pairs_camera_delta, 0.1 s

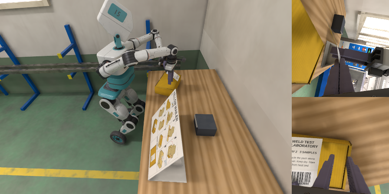R 192 -122 1175, 6 75 66, -44 61 -66, 30. L 178 -215 1226, 15 78 -61, 29 -63 -72, 0. Base. Camera 820, -7 -75 -65

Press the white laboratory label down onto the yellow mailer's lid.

R: position x=+0 y=+0 z=+0 rotation rx=-0.1 ry=+0.0 rz=+0.0 | L: position x=-29 y=+17 z=+9 rotation rx=+0.3 ry=+3.2 rz=+2.6 grip=-1 | base forward=+0 left=+0 turn_left=+0.0
